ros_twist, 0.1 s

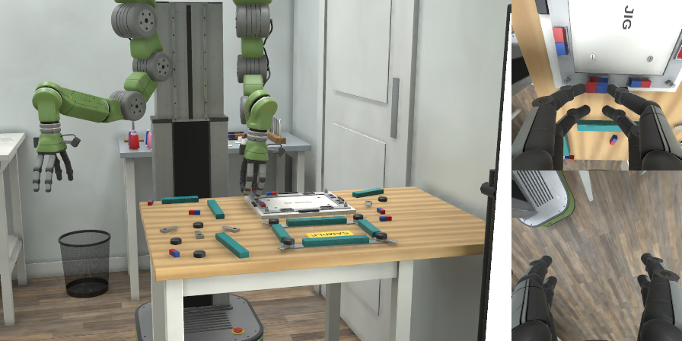R 307 -464 74, 0 0 -100, 92 -38 0, 126, tips 18 -74 147, 18 74 147, -18 74 147, -18 -74 147. L 447 107 51, 0 -13 -99, 100 0 0, 29, tips 19 21 147, 18 -23 147, -18 -17 146, -18 17 146. Base. Camera 2313 -312 509, -95 22 -20, 23 97 0

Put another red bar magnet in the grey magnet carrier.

right_twist: {linear: {x: 0.000, y: 0.000, z: 0.000}, angular: {x: 0.00, y: 0.00, z: 0.00}}
right_gripper: {position: 0.126}
right_thumb: {thumb_x: 0.000, thumb_y: 0.000, thumb_z: 0.000}
right_index: {index_x: 0.000, index_y: 0.000, index_z: 0.000}
right_middle: {middle_x: 0.000, middle_y: 0.000, middle_z: 0.000}
right_ring: {ring_x: 0.000, ring_y: 0.000, ring_z: 0.000}
left_twist: {linear: {x: 0.003, y: -0.002, z: -0.027}, angular: {x: 0.00, y: 0.00, z: 0.00}}
left_gripper: {position: 0.014}
left_thumb: {thumb_x: 0.000, thumb_y: 0.000, thumb_z: 0.000}
left_index: {index_x: 0.000, index_y: 0.011, index_z: -0.004}
left_middle: {middle_x: 0.000, middle_y: 0.010, middle_z: -0.002}
left_ring: {ring_x: 0.000, ring_y: 0.000, ring_z: 0.000}
cmd_vel: {linear: {x: 0.000, y: 0.000}, angular: {z: 0.00}}
